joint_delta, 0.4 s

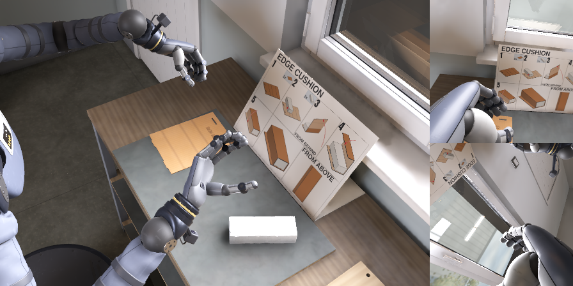R joints -2 41 1 123 -143 0 94, 561 -304 383, 88 -30 36, 24 95 19, 84, tips 15 -3 124, 21 96 125, 4 96 125, -12 97 122, -28 98 106. L joints 56 35 -47 108 43 -77 94, 609 90 280, 16 -64 -75, -90 -40 15, 27, tips 15 -26 124, 21 -68 125, 4 -68 125, -12 -69 122, -28 -71 109. Torso joints 705. Camera 273 -813 1091, 27 61 -74, 92 -40 0

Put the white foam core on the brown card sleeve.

R527258470380636307556500t500500500m500499500r500500500l500500500 L521465436382508523344501t500500500i500500500m500500500r500499500l500500500
